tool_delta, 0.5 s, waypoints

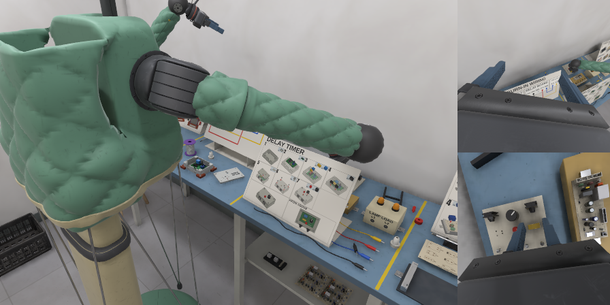R 529 805 1171, 32 90 -31, -69 0 -73, 35. L -51 184 1527, 83 51 25, 23 9 -97, 110. Base. Camera 840, 0 49 87, 100 1 0

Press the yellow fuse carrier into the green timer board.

R499500504501500500465 L500500500500500500500 B500500500
